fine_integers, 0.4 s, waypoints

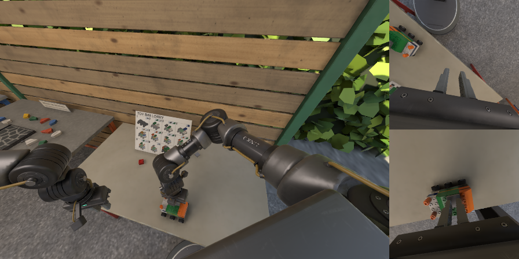R 358 -17 121, 0 0 -100, -58 -82 0, 12. L 386 255 254, 0 0 -100, 11 99 0, 24. Base. Camera 128 -27 815, 68 -24 -70, -33 -94 0
35833,-1704,12146,29923,-9474,78,1163,38608,25472,25449,-1693,-31347,24,2428,0,0,0

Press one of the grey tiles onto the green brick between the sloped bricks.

35741,-1760,11392,29928,-9472,89,1163,38608,25481,25445,-1693,-31348,23,2428,0,0,-1
